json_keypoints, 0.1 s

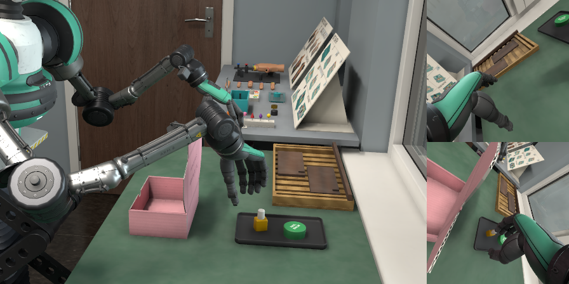R 588 -114 114, 15 -3 -99, 34 94 2, 43, tips 15 19 124, 21 76 125, 4 77 125, -12 78 122, -27 80 109. L 507 281 131, 0 0 -100, -100 0 0, 96, tips 15 12 123, 21 -106 124, 4 -106 125, -13 -107 122, -28 -104 102. Base. Camera 612 -1160 603, -8 94 -34, 100 9 2
{"right": {"points": [570.4, -110.1, 233.0, 577.9, -143.1, 113.7, 599.1, -84.0, 115.2], "thumb": [15.4, 18.9, 124.2], "index": [20.9, 76.0, 125.3], "middle": [4.0, 77.5, 125.4], "ring": [-12.4, 77.5, 121.7], "little": [-27.5, 80.2, 109.3]}, "left": {"points": [507.5, 281.3, 251.1, 449.5, 281.4, 131.1, 565.5, 281.5, 131.1], "thumb": [15.0, 12.0, 123.1], "index": [21.1, -105.7, 124.2], "middle": [4.0, -106.2, 125.3], "ring": [-12.6, -106.9, 121.5], "little": [-28.1, -104.4, 102.2]}, "base": [0.0, 0.0, 0.000]}

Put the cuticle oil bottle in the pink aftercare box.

{"right": {"points": [589.3, -88.4, 216.9, 608.8, -121.3, 98.6, 615.3, -56.4, 99.6], "thumb": [15.4, 16.6, 124.3], "index": [21.0, 76.9, 124.6], "middle": [4.0, 77.1, 125.4], "ring": [-12.5, 77.2, 121.7], "little": [-27.4, 79.4, 109.5]}, "left": {"points": [507.5, 281.5, 251.0, 449.5, 281.5, 131.0, 565.5, 281.5, 131.0]}, "base": [0.1, 0.0, 0.001]}
